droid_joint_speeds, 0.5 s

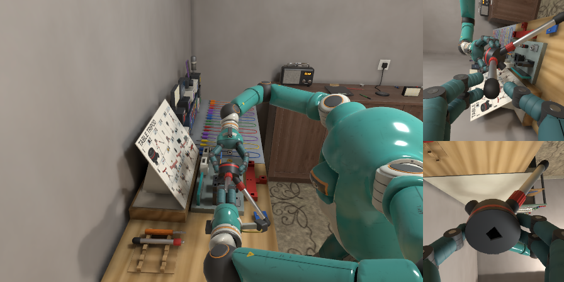R joints 89 70 -62 116 -50 36 42, 448 7 254, -3 90 -43, -100 -3 1, 56, tips 0 -39 145, 12 35 146, -12 34 146. L joints 110 99 -104 105 9 62 75, 450 206 294, 0 -98 -21, -7 21 -98, 25, tips 0 22 145, 12 -21 146, -12 -20 146. Torso joints 415. Base. Camera 453 751 747, 6 -88 -47, -100 -8 1

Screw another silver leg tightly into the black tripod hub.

[0.00, 0.00, 0.00, 0.00, 0.00, 0.00, 0.00, 0.67, 0.000, 0.000, 0.000, 0.000, 0.000, 0.000, 0.000, 0.000, 0.000, 0.26, -0.01, -0.30, 0.00, 0.05, 0.02, 1.96, 0.80, 0.000, 0.000, 0.000, 0.000, 0.000, 0.000, 0.000, 0.000, 0.000, 0.001, 0.000, 0.000, 0.000]
